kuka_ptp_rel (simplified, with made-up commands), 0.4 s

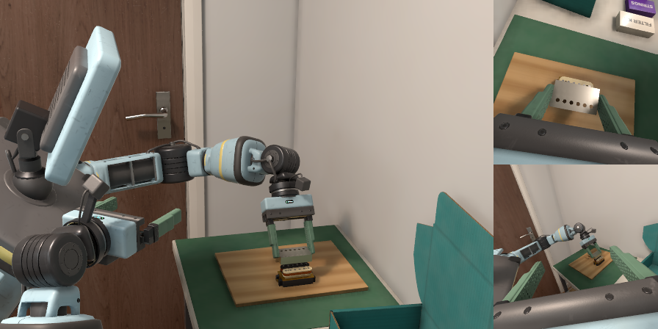R joints 88 42 1 140 -83 68 14, 386 -140 1132, 38 92 -7, 93 -38 3, 110. L joints 119 48 -72 81 -73 75 -41, 638 226 877, 17 -56 -81, -96 -29 0, 71. Torso joints 264. Camera 599 -1050 1552, -5 94 -35, 100 6 1

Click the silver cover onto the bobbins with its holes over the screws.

L: PTP_REL {A1 -0.14, A2 -1.64, A3 -0.26, A4 -0.45, A5 -0.78, A6 -0.74, A7 0.94}
L: GRIP(61.0)
